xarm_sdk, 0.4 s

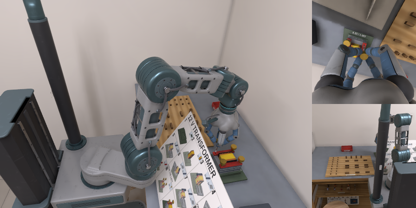R 539 24 152, 3 0 -100, 43 90 1, 21, tips 0 -19 157, 19 0 157, 0 20 157, -20 0 157. Base. Camera 186 -508 764, 13 79 -60, 99 -15 2
arm.set_servo_cartesian([539.3, 23.5, 151.7, 179.2, 1.5, 154.5])
arm.set_gripper_position(109)
arm.move_thumb(0.0, -19.2, 157.0)
arm.move_index(19.4, 0.0, 157.0)
arm.move_middle(0.0, 20.4, 156.9)
arm.move_ring(-20.2, 0.0, 156.9)
base.move(0.0, 0.0, 0.0)

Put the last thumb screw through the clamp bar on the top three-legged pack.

arm.set_servo_cartesian([539.1, 23.5, 145.9, 179.2, 1.5, 154.5])
arm.set_gripper_position(31)
arm.move_thumb(0.0, -14.0, 154.5)
arm.move_index(11.4, 0.0, 153.2)
arm.move_middle(0.0, 11.2, 152.4)
arm.move_ring(-11.3, 1.0, 153.0)
base.move(0.1, 0.0, 0.0)
